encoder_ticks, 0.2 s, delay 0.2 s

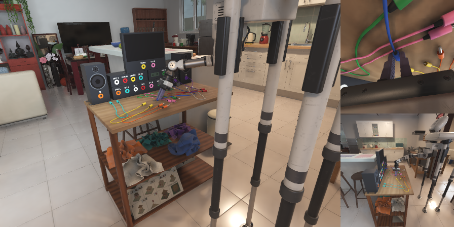R joints 61 79 -101 106 98 -59 -44, 723 65 817, 6 52 -85, -99 11 0, 13. Torso joints 654. Base. Camera -313 671 1209, 77 -51 -39, -57 -82 -5
2738,2947,904,3256,3158,1381,1551,13,654,0,0,2048

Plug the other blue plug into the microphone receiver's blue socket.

2742,2953,908,3258,3164,1378,1552,0,654,0,0,2048
